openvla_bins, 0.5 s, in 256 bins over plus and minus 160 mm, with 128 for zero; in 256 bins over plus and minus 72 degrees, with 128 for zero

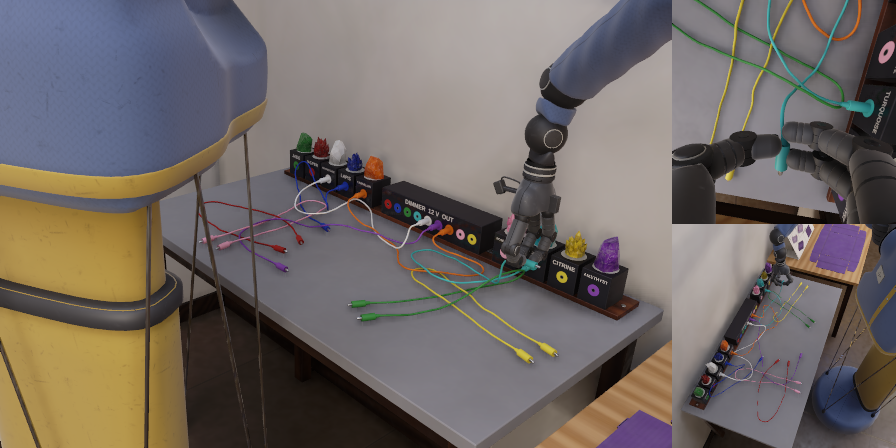R 372 78 1378, -6 93 37, 68 -23 69, 2, tips 0 -14 158, 15 7 160, -15 13 160. Base. Camera 723, 2 -91 -41

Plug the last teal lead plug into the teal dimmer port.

66 93 201 119 76 111 0 128 129 127 128 128 128 128 127 128 128 128 128
